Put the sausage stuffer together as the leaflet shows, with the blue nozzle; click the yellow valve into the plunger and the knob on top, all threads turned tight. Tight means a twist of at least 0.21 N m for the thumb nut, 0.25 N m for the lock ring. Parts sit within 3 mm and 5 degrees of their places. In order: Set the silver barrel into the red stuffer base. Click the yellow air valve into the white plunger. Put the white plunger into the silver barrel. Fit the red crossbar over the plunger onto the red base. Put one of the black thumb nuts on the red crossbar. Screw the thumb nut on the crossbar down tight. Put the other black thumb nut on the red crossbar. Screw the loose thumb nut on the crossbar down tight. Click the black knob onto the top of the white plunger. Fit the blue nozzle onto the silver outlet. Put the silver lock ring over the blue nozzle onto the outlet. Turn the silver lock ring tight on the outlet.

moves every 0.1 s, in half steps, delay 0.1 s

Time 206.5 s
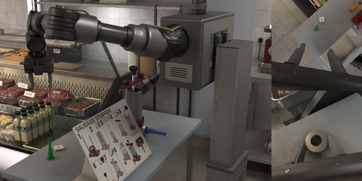C517 R466707803446569547566500575053e552617762 L404609625495593537599500514059e444536550

R501468502
R500452500
R500448503
R500456500
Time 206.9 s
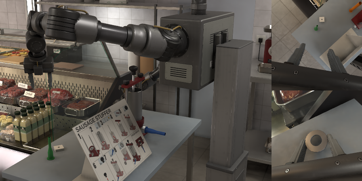C517 R466702803446569548566500575053e555614767 L404609625495593537599500514059e444536550

R500472500
hold
hold
hold
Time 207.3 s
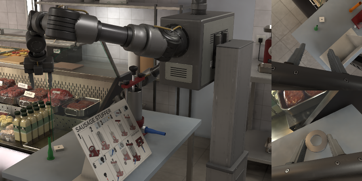C517 R466696803446569547566500575053e557610771 L404609625495593537599500514059e444536550

hold
R510500497497504503500
R521500491494508505500
R543500483486514509500
R562498475480522514500e565500530
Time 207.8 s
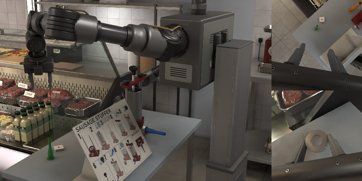C517 R468696803446570547568503573053e559610772 L404609625495593537599500514059e444536550

R590498468472534520500
R607498460465540523500
R620496454462546526500
R623496452460548527500
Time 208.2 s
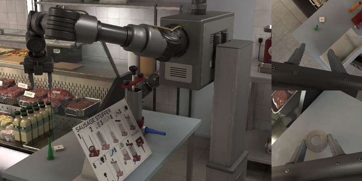C517 R484696797448572546580523556053e576611778 L404609625495593537599500514059e444536550

R625498451460548527500
R624498453460546527500
R624498453460548527500e609488502
R623498452460548527500e601482498
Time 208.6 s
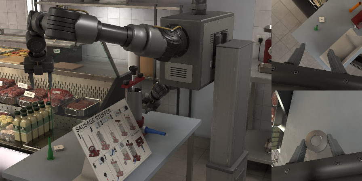C517 R512695786449575542585551513053e600612780 L404609625495593537599500514059e444536550

R620498452460548527500
R622498450462546526500
R618498448462548526500
R610498442460548527500
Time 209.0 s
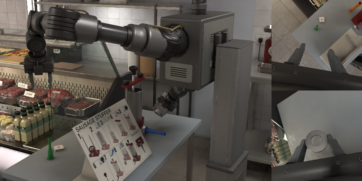C517 R536694777448576539572563471053e620608779 L404609625495593537599500514059e444536550

R590498430460548527500
R567498417461548529500
R542500399460548527500
R519500387462546526500e516566441
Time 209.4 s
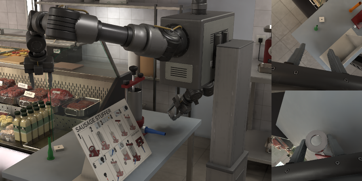C517 R552694762446577535543561433053e634607774 L404609625495593537599500514059e444536550

R502500375462546526500e507586422
R497500369462548526500e506598400
R493498367460548527500e510596382
R494498369461548529500e517588362
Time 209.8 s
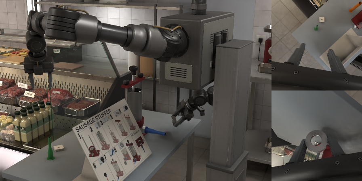C517 R553694737443576532508544410053e637623760 L404609626495593537599500514059e444536550

R491498368461548529500e536574335
R489500372462548526500e541556322
R483504390465542523500e528538341
R475508412472534520500
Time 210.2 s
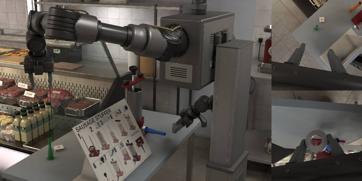C517 R551694712440574531472517406053e642637730 L404609625495593537599500514059e444536550

R469512443479526515500
R466514468485518510500
R471514490491510505500
R479510499
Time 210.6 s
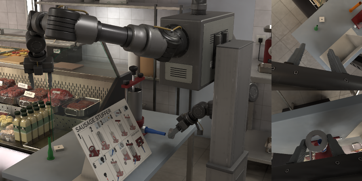C517 R546696701438572532455501411053e641642712 L404609625495593537599500514059e444536550

R490504503498500501500
R496500501
hold
hold
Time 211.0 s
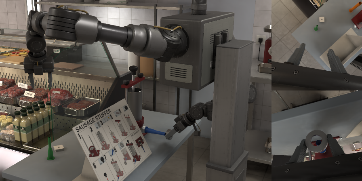C517 R543697701438572531455500411053e639644712 L404609625495593537599500514059e444536550

R497500503
R489500506
R478502510
R467502516
R456502522
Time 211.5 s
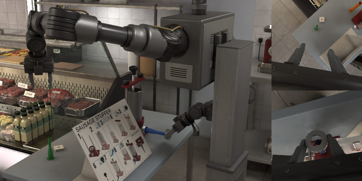C517 R542697702438572531455500411053e637644712 L404609625495593537599500514059e444536550

R449500526
R447498527e454514519
R447498527
R447498527
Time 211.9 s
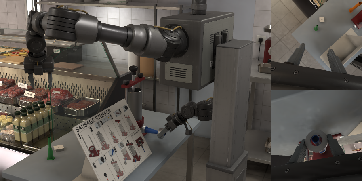C517 R532698707438572531454500411053e630647715 L404609625495593537599500514059e444536550

R447498527
R452498523
R460498520
R471498515
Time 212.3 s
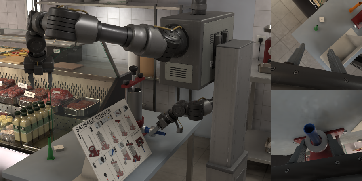C517 R522697712438572531455500411053e622649718 L404609625495593537599500514059e444536550

R482500509
hold
hold
hold
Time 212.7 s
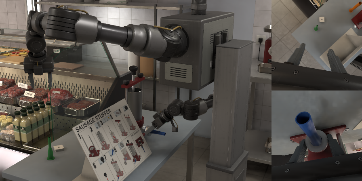C517 R517697714438572531455500411053e618650720 L404609625495593537599500514059e444536550

hold
R501498502499500498500
R500498503
R495498504
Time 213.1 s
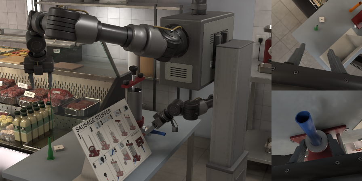C517 R517697714438572531455500411053e618650720 L404609625495593537599500514059e444536550

R493500503
R491500505
R493500503
R493500503
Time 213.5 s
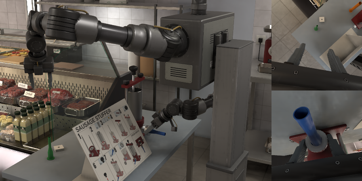C517 R516697715439573531455499411053e617650720 L404609625495593537599500514059e444536550

R491500505
R489500506
R491500505
hold
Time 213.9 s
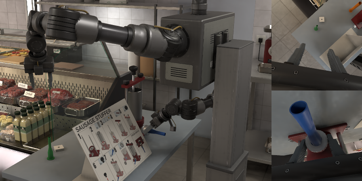C517 R515697716439573531455499411053e616650721 L405609625495593537599500514059e444536550

hold
hold
hold
hold
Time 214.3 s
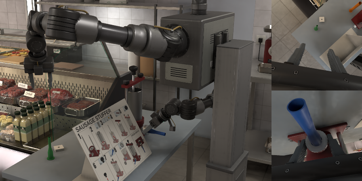C517 R514697716439573531454499411053e616650720 L404609625495593537599500514059e444536550

R498500501493500503504
R498500501483500508500
R497498503470500517500e529472574
R497498503458500521500
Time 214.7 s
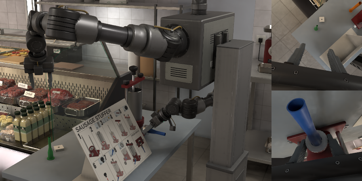C517 R514697716437573527454494411053e617649724 L404609625495593537599500514059e444536550

R497498503449500526500
R498498501444500530500
R498498501444500530500
R498496501444500530500
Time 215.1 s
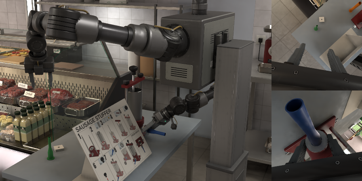C517 R514697715424565501459454421054e624641740 L405608625495593537599500514059e444536550

R500496503446500528500
R500496503449500526500
R500496503461500519500
R500498503476500512510
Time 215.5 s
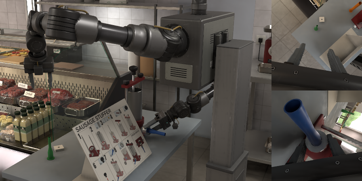C517 R514697715414547481471423443053e627637747 L404609625495593537599500514059e444536550

R501498504498502501508
R503500503521502491500e498498504
R503502500548500474500
R500502500569500465500
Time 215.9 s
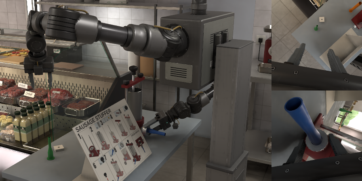C517 R514697716413546481471422444061e628636747 L404609625495593537599500514059e444536550

R500500500575500462500
R502502499569500465500
R501500502563500467500
R503502500559502468500e448554388
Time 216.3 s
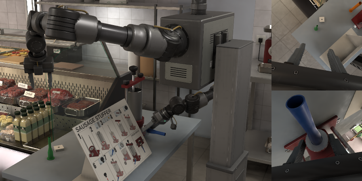C517 R514697716428569512457470415061e624642738 L404609625495593537599500514059e444536550

R503504500560502467500
R503504500562502468500
R503502500569500465500e419530342
R504502502578502460500e425514321
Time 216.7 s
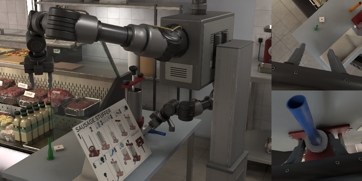C517 R514697716443572541455515412061e612652716 L404609625495593537599500514059e444536550

R507500502568502463500e441500342
R507498499548502474486e465492390
R504498502517502492500e496494441
R503500500487502506500e524494473
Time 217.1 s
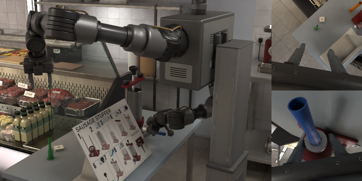C517 R514697716457561566462554425061e601653688 L404609625495593537599500514059e444536550

R500504500455500524500e561494499
R499504498432500537500
R499502498426500539500
R497500500432500534493
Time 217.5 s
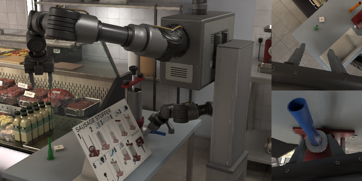C517 R514697716446570546455523413054e611652688 L405609625495593537599500514059e444536550

R497500500438500532504
R497498500438500532500
R498498501440500531500
R500498500438500532500
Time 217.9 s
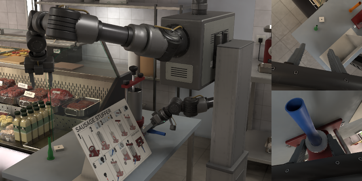C517 R514697716430570515456474414054e627649711 L405608625495593537599500514059e444536550

R500498500431500535500
R500496500423500539500
R501496502434498533500
R501496502452500523510
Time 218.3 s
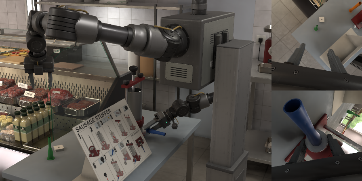C517 R514697715415551486468429438054e633643728 L405609625495593537599500514059e444536550

R503498503483500508508
R503500503511500494500
R501502502544500478500
R501502502568500466500
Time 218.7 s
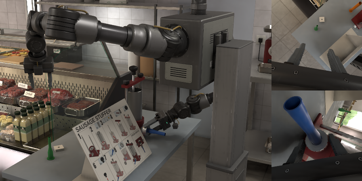C517 R514697716414547482470424442062e633642730 L404609625495593537599500514059e444536550

R501502502574500461500
R500502500568500463500
R500502500563502467500
R503500500562502468500
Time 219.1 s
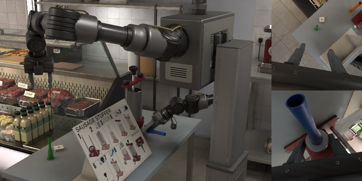C517 R514697716428568510457467416062e631646720 L404609625495593537599500514059e444536550

R503502500562502468500
R503504500562500468500
R503504503568502463500
R504502505577502458500
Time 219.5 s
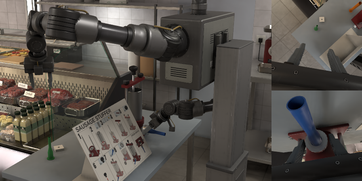C517 R514697716442572539456512411062e620651697 L404609625495593537599500514059e444536550

R504498502572502462500
R503496500554502472486
R501496502522502490500e476494460
R501500502493502503500e511492476
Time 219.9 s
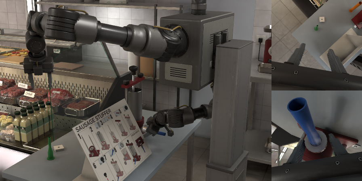C517 R514697716457561567463556426062e604651680 L404609625495593537599500514059e444536550

R501502502461500521500
R499502498435500534500
R499502498426500539500
R499500498431500535493
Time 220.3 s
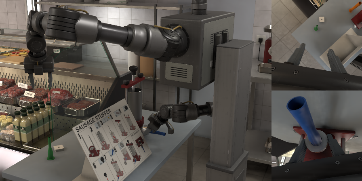C517 R514697716447570548456525414054e611651682 L405609625495593537599500514059e444536550

R499500498438500532504
R499498498440500531500
R500498500440500531500
R500498500438500532500
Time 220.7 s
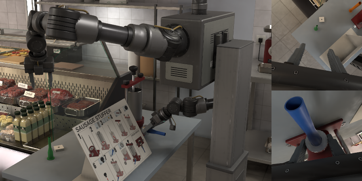C517 R514697716431571517455477414054e627649703 L405608625495593537599500514059e444536550

R500498500432500534500
R500498500423500539500
R503496500431500535500
R503496500446500526500
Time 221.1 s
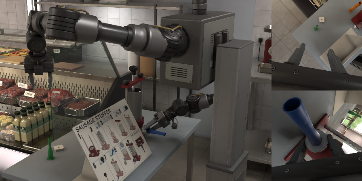C517 R513697715416552487467431436054e633644721 L405609625495593537599500514059e444536550

R504498502470500514500
hold
R504498502496500501500
hold
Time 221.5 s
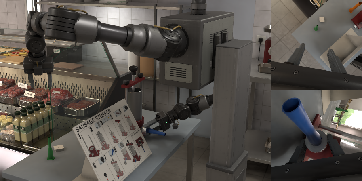C517 R513697715412541478474417450054e633644724 L404609625495593537599500514059e444536550

hold
hold
R503498503e501494520
Re501490533
R503498503502500499510e500490538
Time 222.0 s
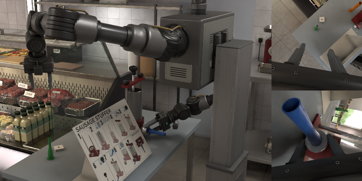C517 R513697715411541478474417450054e633643725 L404609625495593537599500514059e444536550

R504500502511500494508e503494516
R504500502523500487500
R502502499547500475500
R500502500569500465500
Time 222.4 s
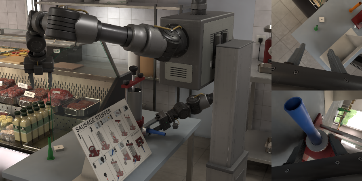C517 R514697716413546481471422444062e633642729 L404609626495593537599500514059e444536550

R500502500575500462500
R501502502568500463500
R501502502563500467500
R501500502562500468500
